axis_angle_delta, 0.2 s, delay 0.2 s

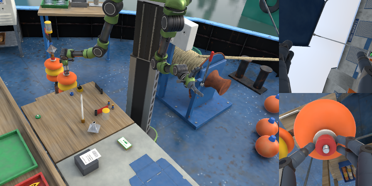R 102 -685 870, 1 2 -100, 64 77 2, 42, tips 0 -30 146, 12 29 146, -12 29 147. L 402 523 1431, 59 55 59, 43 40 -81, 126, tips 0 75 145, 12 -74 147, -12 -74 147. Base. Camera 1544 608 2178, -73 -28 -63, -43 90 10

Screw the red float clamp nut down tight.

right position: -0.2 -0.2 0.1; rotation: -0.04 -0.01 1.00 34.9; gripper: 2.0; thumb: 0.0 1.3 -0.3; index: 0.0 -1.0 -0.2; middle: 0.0 -1.1 -0.2
left position: 0.0 0.0 0.0; rotation: -0.52 -0.81 -0.27 0.1
base: 0.0 0.0 0.0
